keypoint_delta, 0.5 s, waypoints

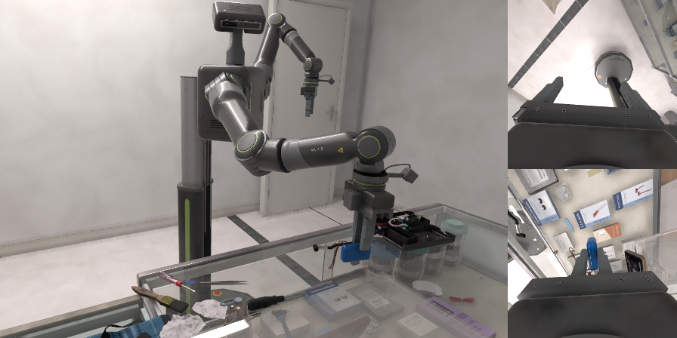R 239 335 682, 0 100 0, 27 0 -96, 19. L 260 169 1642, 0 100 0, -26 0 -97, 110. Camera 478, 1 26 96, 100 -4 0

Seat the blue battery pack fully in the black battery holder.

R555495543503500491500499503 L500500500499500500500500500
